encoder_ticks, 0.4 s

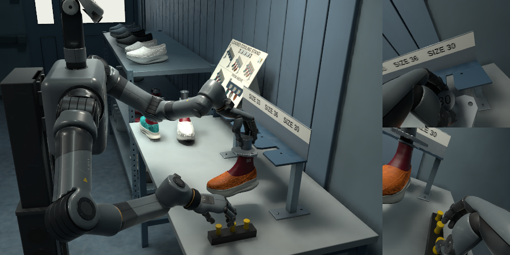R joints -7 66 -42 124 -21 -42 101, 476 -217 87, 31 23 -92, 95 -17 27, 34, tips 17 22 124, 26 72 125, 6 72 124, -15 72 121. L joints 48 20 -47 103 14 -96 89, 613 -26 266, 13 -26 -96, -92 -39 -2, 29, tips 17 -23 123, 26 -69 124, 6 -70 124, -14 -64 121. Torso joints 780. Base. Camera 189 -1221 834, 17 91 -38, 98 -18 2
1968,2796,1567,3458,1809,1575,3195,34,17,22,124,26,72,125,6,72,124,-15,72,121,2596,2272,1514,3215,2205,953,3059,29,17,-23,123,26,-69,124,6,-70,124,-14,-64,121,780,0,0,2048

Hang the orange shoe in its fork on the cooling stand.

1963,2798,1570,3459,1807,1580,3197,34,17,22,123,26,72,125,6,72,124,-15,72,121,2616,2257,1517,3178,2204,953,3065,15,23,-60,108,24,-48,118,6,-58,120,-14,-64,121,780,0,0,2048
